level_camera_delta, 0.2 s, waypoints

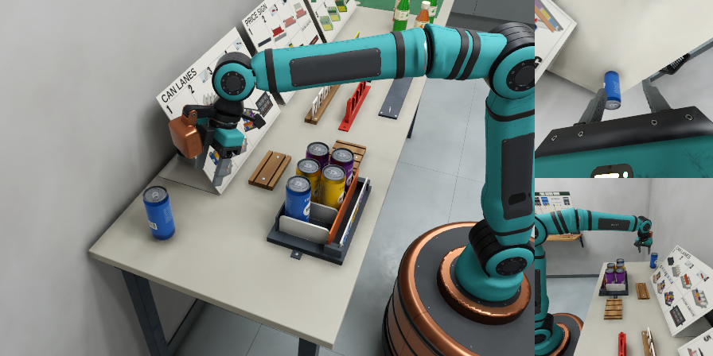R -133 682 779, -29 93 -22, 60 0 -80, 63. Camera 861, 0 67 74, 100 1 0

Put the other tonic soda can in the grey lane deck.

R462505496504479496499
